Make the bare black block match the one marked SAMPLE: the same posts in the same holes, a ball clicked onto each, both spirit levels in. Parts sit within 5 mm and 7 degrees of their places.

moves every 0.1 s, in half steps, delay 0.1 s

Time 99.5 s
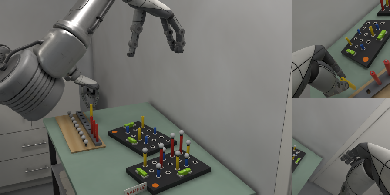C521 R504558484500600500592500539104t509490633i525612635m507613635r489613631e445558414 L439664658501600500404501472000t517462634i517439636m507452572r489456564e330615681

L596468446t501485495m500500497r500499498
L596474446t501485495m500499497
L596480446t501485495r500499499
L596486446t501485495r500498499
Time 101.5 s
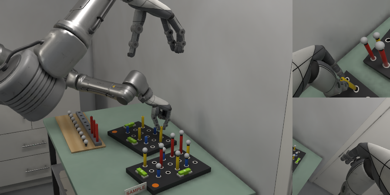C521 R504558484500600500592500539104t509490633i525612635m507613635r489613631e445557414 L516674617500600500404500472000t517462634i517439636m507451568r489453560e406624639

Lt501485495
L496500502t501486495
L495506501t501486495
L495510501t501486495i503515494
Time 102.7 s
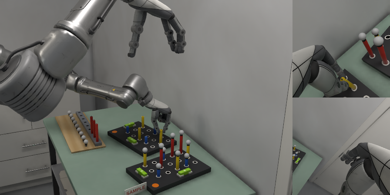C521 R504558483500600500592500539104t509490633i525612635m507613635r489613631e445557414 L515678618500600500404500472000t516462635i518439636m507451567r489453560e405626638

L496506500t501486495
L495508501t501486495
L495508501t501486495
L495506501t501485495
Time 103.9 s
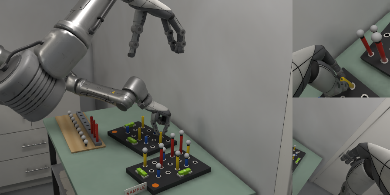C521 R504558483500600500592500539104t509490633i525612635m507613635r489613631e445557414 L515680617501600500404501472002t516463634i518439636m507451567r489453560e405627637

L496498502t500501499i500499499
L496496502t500501500
L496486502t499504500i499496500
L493470500t499504500i499494500m500501505r500502505e508482510
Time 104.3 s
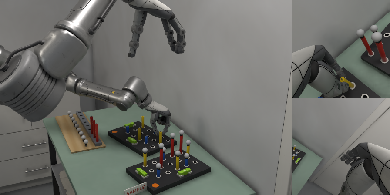C521 R504558483500600500592500539104t509490633i525612635m507613635r489613631e445557414 L515680618500600500404500472004t516464634i518437635m507451567r489453560e405627637

L476454502i499495500r500503507
L446446504t500501500m499501508r500503507
L418448508t500499500r500501506
L398458510t500499500i499500500m500499504
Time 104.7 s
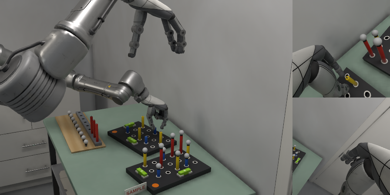C521 R504558483500600500592500539104t509490633i525612635m507613635r489613631e445557414 L512674618501600500404501472010t515468634i517432635m507452572r489456566e401625644

L390468510m500500502r500500503
L386476510m500500502e431506556
L386482510m500500502
L384486509m500500502
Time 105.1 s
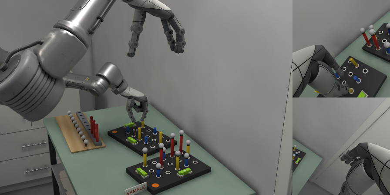C521 R504558484500600500592500539104t509490633i525612635m507613635r489613631e445557414 L491666619502600501404502472009t516467634i516431635m507452577r489456571e386628657

L384490509m500500502
L383494511
L388500511e420500535
L399506508e426498530
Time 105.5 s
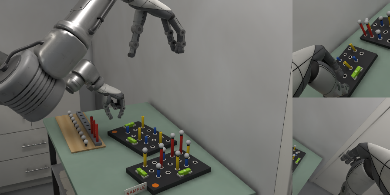C521 R504558483500600500592500539104t509490633i525612635m507613635r489613631e445558414 L464663622502600500404502472009t516467634i516431635m507453579r489456571e368630666

L420514508e439500519
L453520504
L477518503
hold
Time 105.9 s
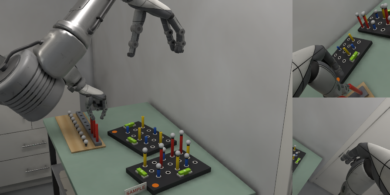C521 R504558484500600500592500539104t509490633i525612635m507613635r489613631e445558414 L447665623501600500404501472009t516467634i516431635m507453580r489456571e354630671

hold
hold
hold
L499516502
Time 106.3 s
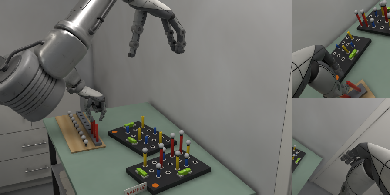C521 R504558484500600500592500539104t509490633i525612635m507613635r489613631e445558414 L447667623500600500404500472009t516467634i516431635m507453580r489456571e353631671

L499534502
L499534502
L497524501
L497512501
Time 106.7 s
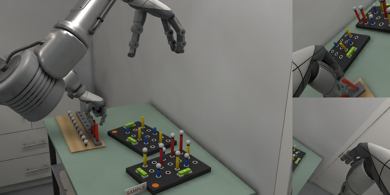C521 R504558484500600500592500539104t509490633i525612635m507613635r489613631e445558414 L447673623500600500404500472009t516467634i516431635m507453580r489456571e352633670

hold
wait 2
Lt500497500i500504500
Lt501495500i501505500
Li501505500
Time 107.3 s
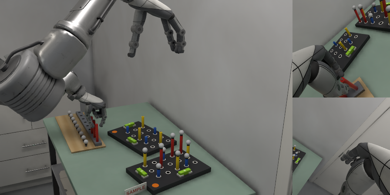C521 R504558483500600500592500539104t509490633i525612635m507613635r489613631e445558414 L447674623500600500404500472008t516467634i516432636m507453580r489456571e351634669

Lt501496500i501505500
Lt500496500i500505500
Lt500499500i500502500
Lt501494498i501506498m500500499r500500499
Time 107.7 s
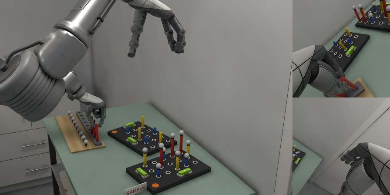C521 R504558483500600500592500539104t509490633i525612635m507613635r489613631e445558414 L447674623500600500404500472002t516463634i517437636m507453580r489456571e351634669

Lt501489496i502511496m500500496r500500497
Lt501486495i502513495
Lt501486495i502513495m500500497r500500497
L497488501t501486496i502514495m500500497r500500497
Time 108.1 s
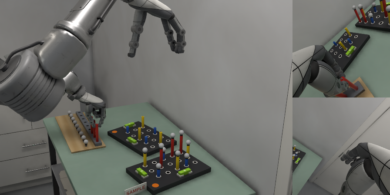C521 R504558484500600500592500539104t509490633i525612635m507613635r489613631e445558414 L447674623500600500404500472000t517461634i517438636m507453577r489456569e351634669

L497470501t501486496m500500497r500500497
L502456501t501486496m500500497r500500497
L509450501t501486495m500500497r500499497
L531450500t501486495m500500497r500499497
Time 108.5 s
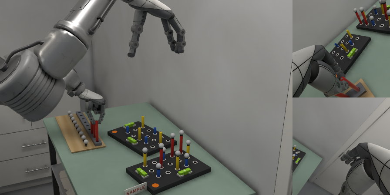C521 R504558484500600500592500539104t509490633i525612635m507613635r489613631e445558414 L447669623501600500404501472000t517461634i517438636m507452573r489456565e353632670

L560456502t501486495m500500497r500499497e566474496
L586464501t501486496m500500497e583474487
L602468502t501486496m500499497r500499498e589476477
L607472502t501486496e590478471
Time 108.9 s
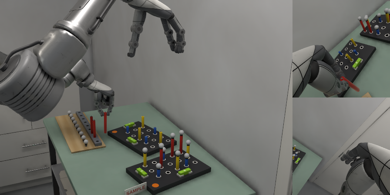C521 R504558484500600500592500539104t509490633i525612635m507613635r489613631e445558414 L459660623500600500404500472000t517461634i517438636m507452570r489455561e365627670

L607474502t501486495r499498499e586478466
L608480503t501486495e585478461
L610484504t501486495
L610490504t501486495
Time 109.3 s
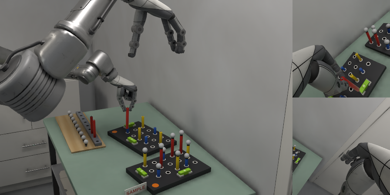C521 R504558483500600500592500539104t509490633i525612635m507613635r489613631e445557414 L480655624499600500404499472000t517461634i517438636m507451568r489453560e384622663

L610496504t501486495
L608506503t501486495
L606516504t501486495
L594534504t501486495
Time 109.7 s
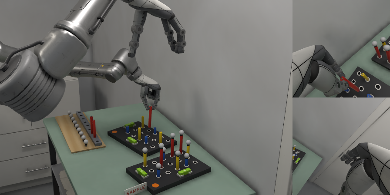C521 R504558483500600500592500539104t509490633i525612635m507613635r489613631e445557414 L504654624499600500404499472000t517461634i517438636m507451568r488453560e401617651

L573554503t501486495
L545560504t501486496
L517548503t500486496e515510467
L501530503t500486495e507508485
